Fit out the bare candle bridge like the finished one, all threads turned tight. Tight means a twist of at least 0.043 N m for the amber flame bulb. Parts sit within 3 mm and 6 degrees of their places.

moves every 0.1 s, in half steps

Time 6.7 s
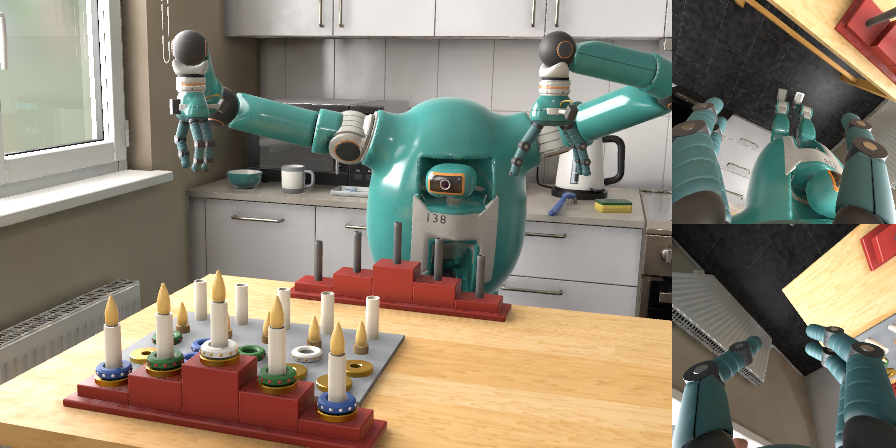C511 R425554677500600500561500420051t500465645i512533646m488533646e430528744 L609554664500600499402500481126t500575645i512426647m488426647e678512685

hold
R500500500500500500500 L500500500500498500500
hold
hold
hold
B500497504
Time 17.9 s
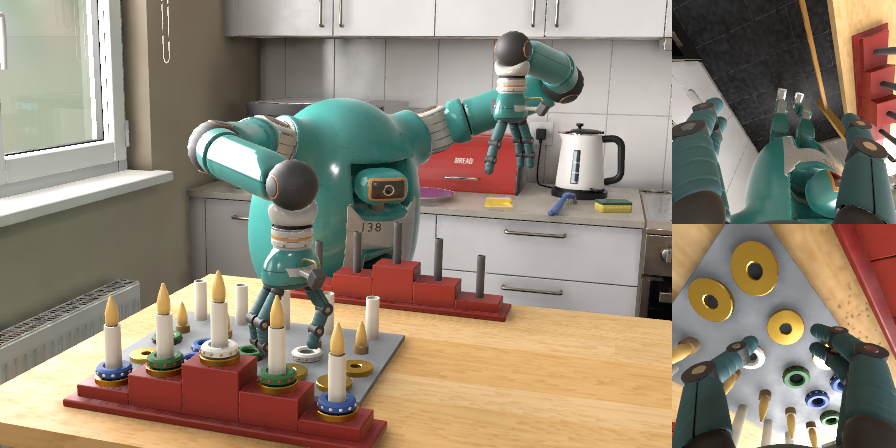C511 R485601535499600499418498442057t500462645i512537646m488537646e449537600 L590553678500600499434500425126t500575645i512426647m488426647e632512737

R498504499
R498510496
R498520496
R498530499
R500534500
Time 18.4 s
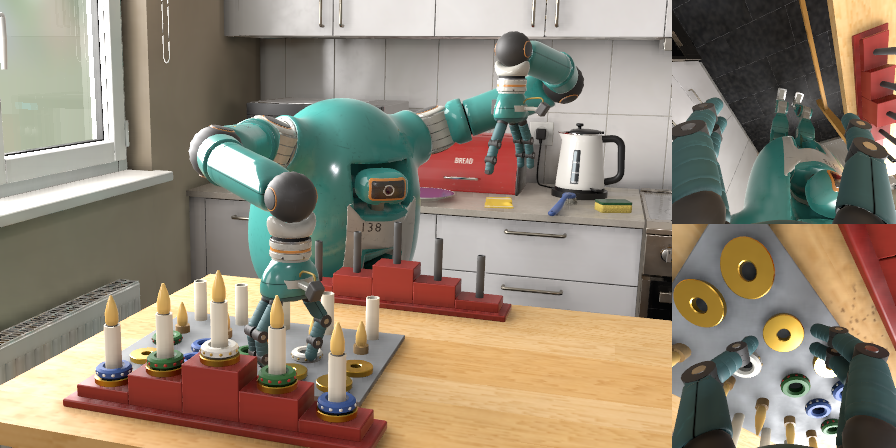C511 R485606534498600499418498442057t500462645i512537646m488537646e450540600 L590554678500600499434500425126t500575645i512426647m488426647e632512737

R500530500
R500522500
R500514500
R500514500500500500500i500500501
Rm500500501
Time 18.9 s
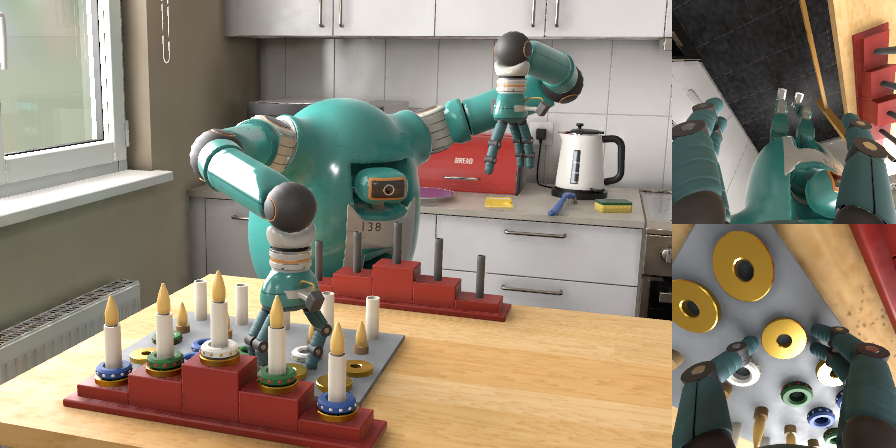C511 R485609534499600499418498442057t500463645i512537646m488537646e450541600 L590554678500600499434500425126t500575645i512426647m488426647e632512737

Rt500499501
hold
Rt500504501i500496501m500496501
Rt500512500i500488500m500488500
hold
Rt500512500i500488500m500488500
Rt500503499i500499499m500499499
Rt500506498i500498499m500497499
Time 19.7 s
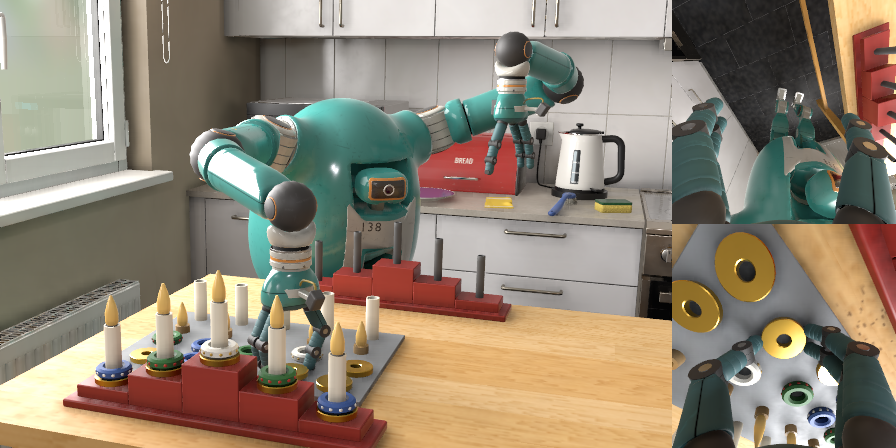C511 R485609534499600499418499442045t500468646i512530647m488530647e450541599 L590554678500600499434500425126t500575645i512426647m488426647e632512737

Rt500507498
Ri500496500m500496500
R498512499t500507499
R498510499
R498508499
hold
R498506499
R498502499
R498498499
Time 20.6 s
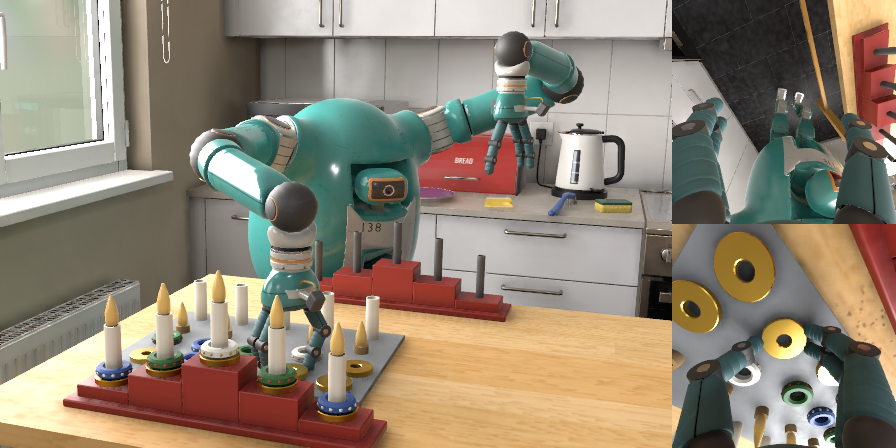C511 R485609534499600499418498442044t500468645i512530646m488530647e450541599 L590554678500600499434500425126t500575645i512426647m488426647e632512737

R498492499
R499484502i500496499
R500472503
R504458505501500498500m500495499
R509436514502498497500
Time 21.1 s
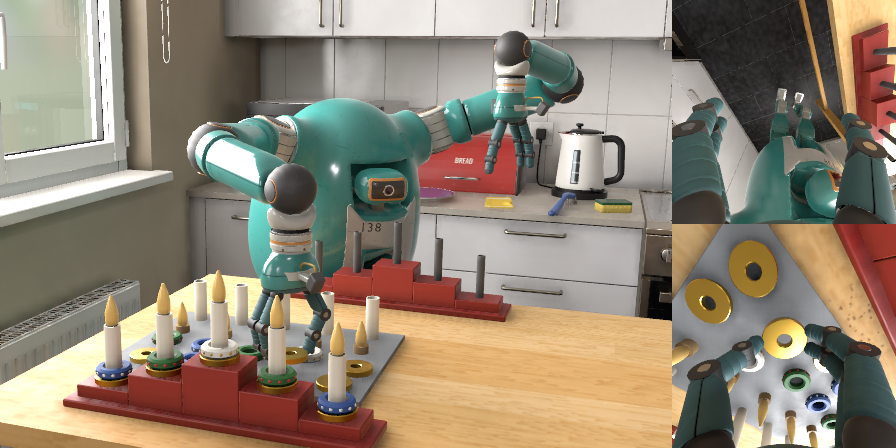C511 R486601535500600499418499442044t500469645i512530647m488530647e449538600 L590553678501600499434500425126t500575645i512426647m488426647e632512737

R513418530503494500500
R521416548502492501500
R529422564502490501500
R537432580500488500500e464460518
R543440595501486498500e466462519
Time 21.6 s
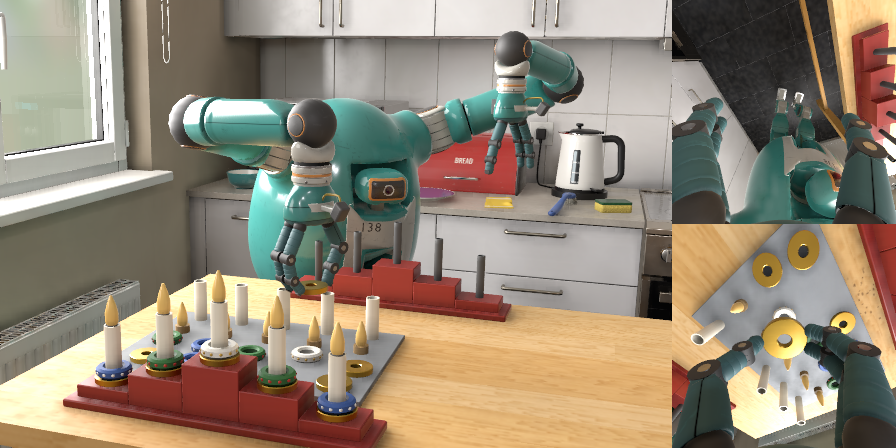C511 R493579552500600499424499435044t500469645i512530647m488530647e441527604 L590553678500600499434500425126t500575645i512426647m488426647e632512737

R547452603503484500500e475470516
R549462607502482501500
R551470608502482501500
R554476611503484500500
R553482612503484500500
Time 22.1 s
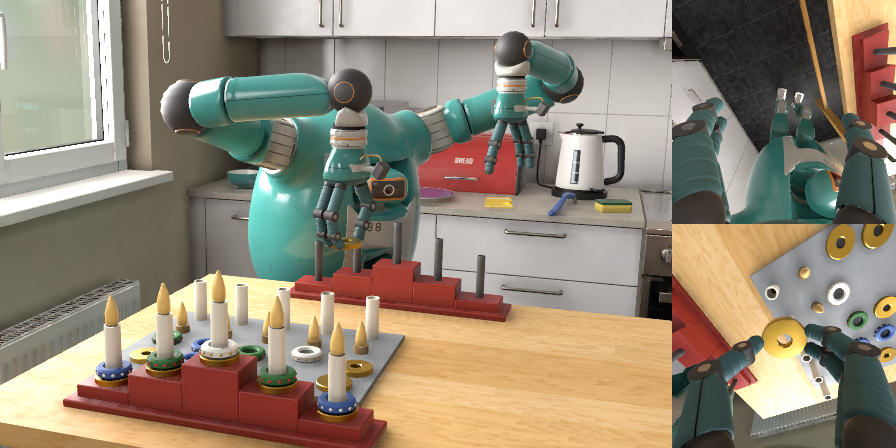C511 R507570582500600500435500424044t500469645i512530647m488530647e437521606 L590553678500600499434500425126t500575645i512426647m488426647e632512737

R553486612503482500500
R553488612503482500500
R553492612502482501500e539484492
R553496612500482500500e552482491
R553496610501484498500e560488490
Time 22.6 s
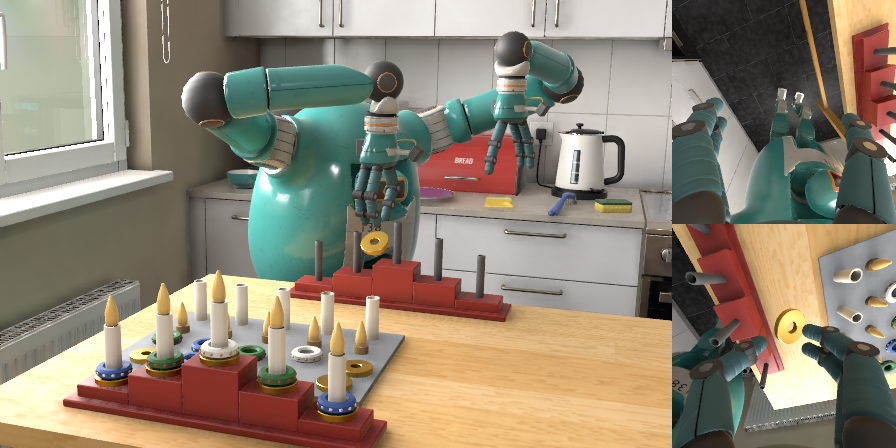C511 R520568610499600499448499414039t500472645i512528646m488528646e446517605 L590554678500600500434500425126t500575645i512426647m488426647e632512737

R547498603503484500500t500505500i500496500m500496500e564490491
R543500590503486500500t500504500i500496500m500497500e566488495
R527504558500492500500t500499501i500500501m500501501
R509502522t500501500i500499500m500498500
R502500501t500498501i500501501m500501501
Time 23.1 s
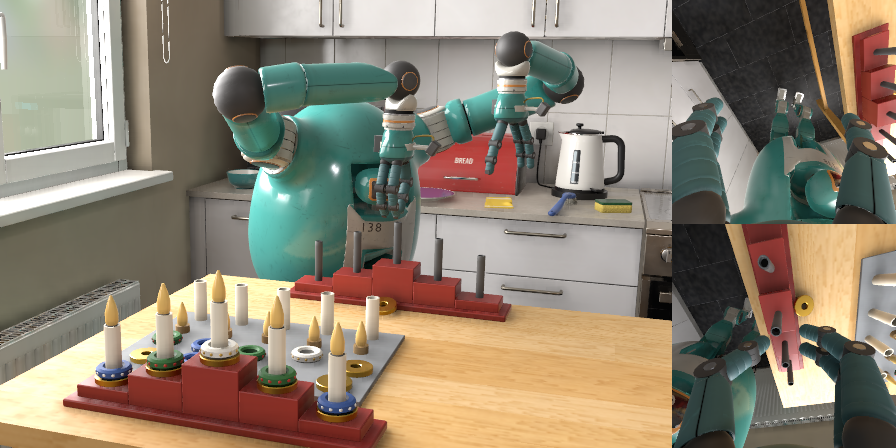C511 R529568630499600499457499410032t500476645i512525646m488525646e460515603 L590554678500600499434500425126t500575645i512426647m488426647e632512737

R500500497503500500500t500503500i500498500m500498500
Rt500505499i500496499m500496499
Rt500499500i500499500m500499500
R498502499500504500500t500491500i500506500m500506500
R498510493503514500500t500483501i500515501m500515501
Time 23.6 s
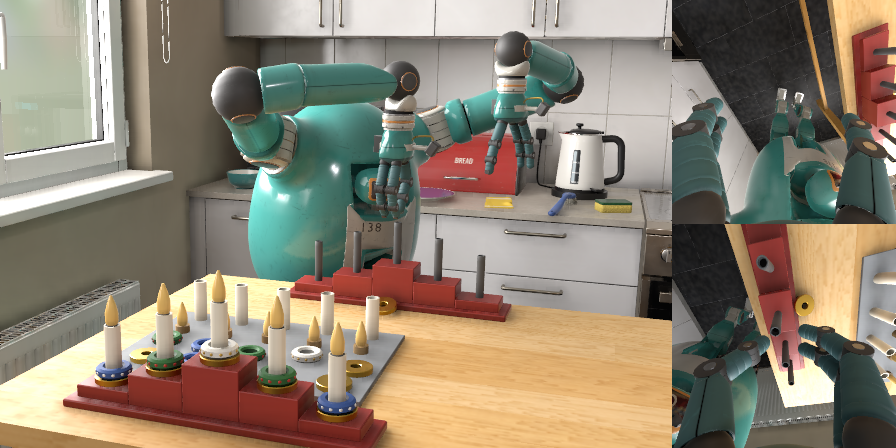C511 R529568629500600501454500411035t500473645i512525646m488525646e459515603 L590553678500600499434500425126t500575645i512426647m488426647e632512737

R494518485506528499500
R490530477508544499500i500509500m500509500
R487538470511558498500
R487544468513566500500
R484546465513568502500
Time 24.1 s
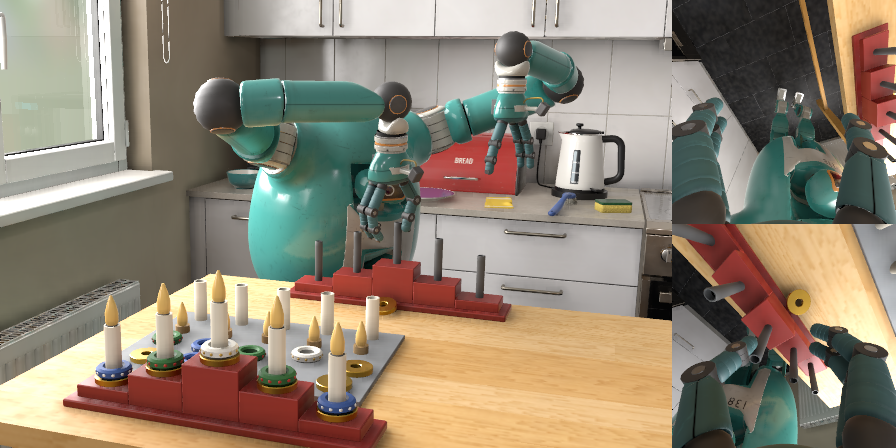C511 R526578622503599510417508444058t500461646i512537647m488537647e452520603 L590554678500600499434500425126t500575645i512426647m488426647e632512737

R484546465515570504500t500501500e465514504
R486546465515570504500
R486546465515568506500
R486550472517564508500
R494556488514556508500
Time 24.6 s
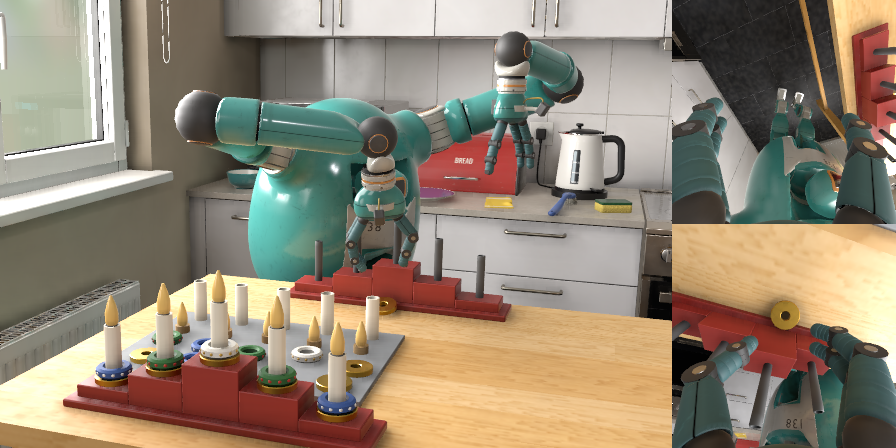C511 R523589614508597521400508501058t500462646i512537647m488537647e444525603 L590554678500600499434500425126t500575645i512426647m488426647e632512737

R500558500510544507500
R502546507506530505500
R504532508505518504500
R502516504503508502500
hold
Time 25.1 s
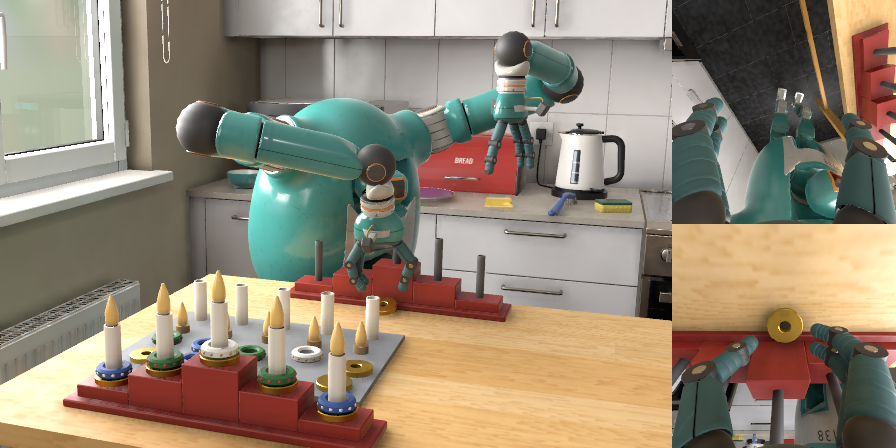C511 R523600615509596525404502527058t500462646i512537647m488537647e444530602 L590554678500600499434500425126t500575645i512426647m488426647e632512737

hold
R499512504500500497500
R500526507498500496500
R501536508
R503536510e508508496
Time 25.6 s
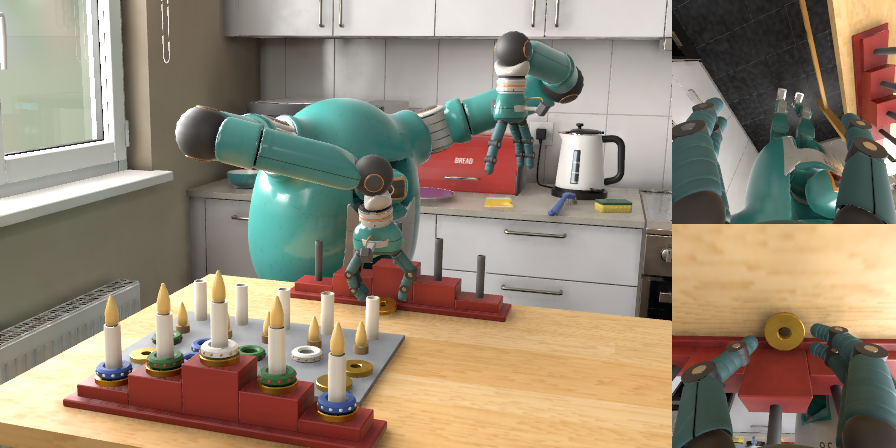C511 R523606617511596525404504527058t500462646i512537647m488537647e444532602 L590554678500600499434500425126t500575645i512426647m488426647e632512737

R504532508
R504520505
R500512503
hold
hold
hold
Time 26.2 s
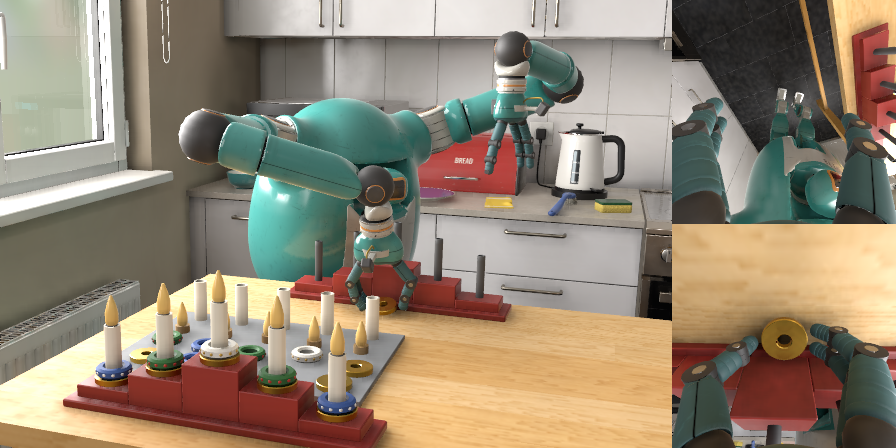C511 R523610618511596525404504527058t500462646i512536646m488537647e445533601 L590554678500600499434500425126t500575645i512426647m488426647e632512737

Rt500508500i500492501m500492500
Rt500512500i500488501m500488500
Rt500512500m500488500
Rt500501500i500500499m500499500
Rt500503499i500500499m500497499
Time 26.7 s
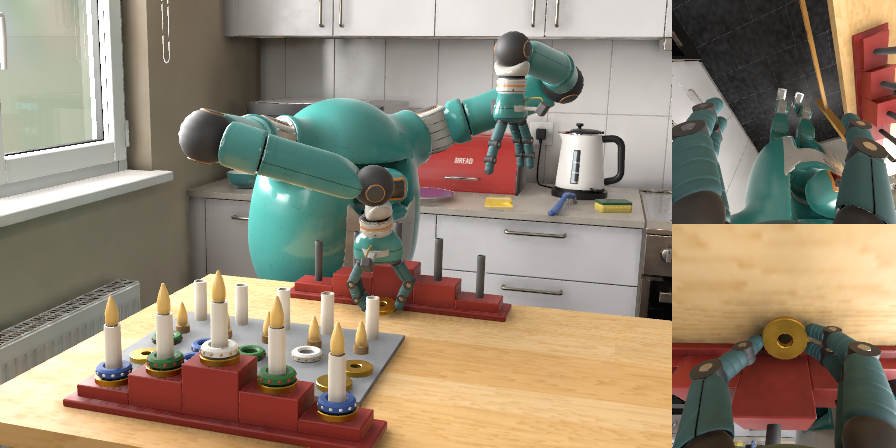C511 R523610618510596525404503527047t500468646i512532647m488531647e445533601 L590554678500600499434500425126t500575645i512426647m488426647e632512737

R503502500500500497500t500505498i500498499m500496498
hold
R498500499t500507499i500495500m500493499
R498498499t500506499
R501496498
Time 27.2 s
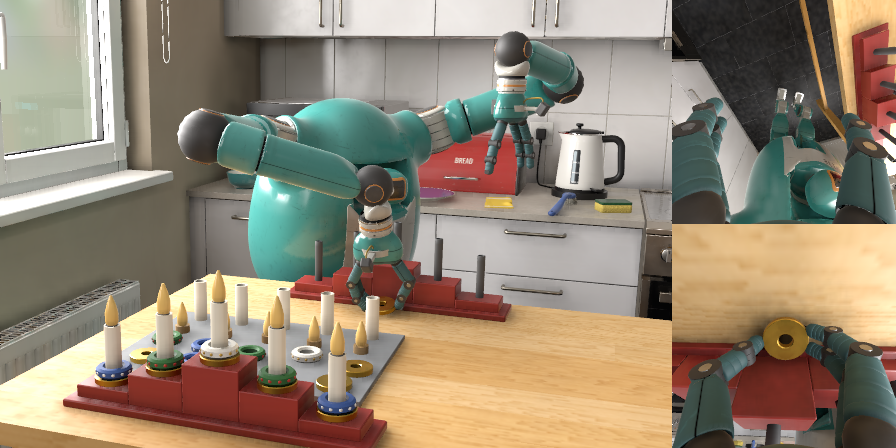C511 R523610618511596524404504527045t500469646i512531647m488531647e445533601 L590554678500600499434500425126t500575645i512426647m488426647e632512737

R501496498m500493499
R500496497
R498496499
R498494499
R500490497 L500500500
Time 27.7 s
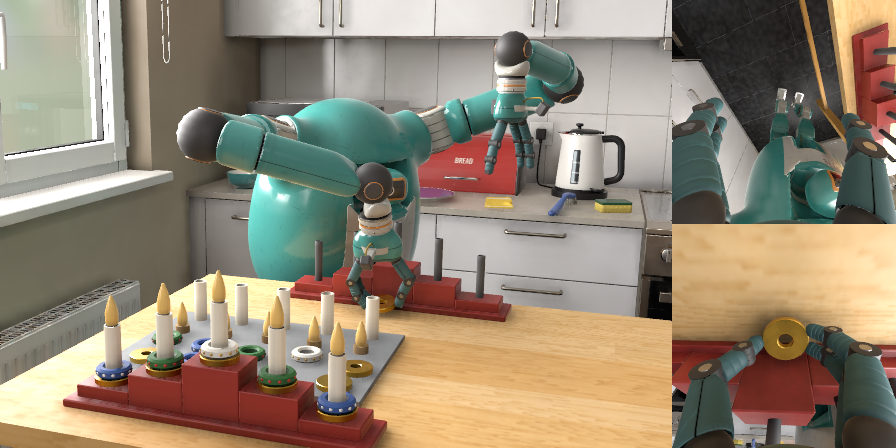C511 R523608617511596524404504527045t500469646i512531647m488531647e445532602 L590553678500600499434500425126t500575645i512426647m488426647e632512737

R500488497
R498480496499500502500
R496472495496500502500
R496466495485500506500
R500464497473500512500
